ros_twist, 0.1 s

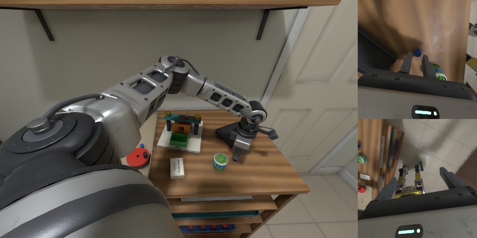R 361 -181 365, 0 0 -100, 0 -100 0, 110. L 502 216 38, 0 0 -100, -92 -39 0, 27. Base. Head 53 37. Camera 92 69 494, 48 64 -60, 80 -60 0

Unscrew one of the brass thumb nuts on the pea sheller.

right_twist: {linear: {x: 0.000, y: 0.000, z: 0.000}, angular: {x: 0.00, y: 0.00, z: 0.00}}
right_gripper: {position: 0.110}
left_twist: {linear: {x: -0.025, y: 0.118, z: 0.157}, angular: {x: 0.02, y: 0.00, z: -1.02}}
left_gripper: {position: 0.027}
cmd_vel: {linear: {x: 0.000, y: 0.000}, angular: {z: 0.00}}
head: {pan: 0.00, tilt: 0.00}
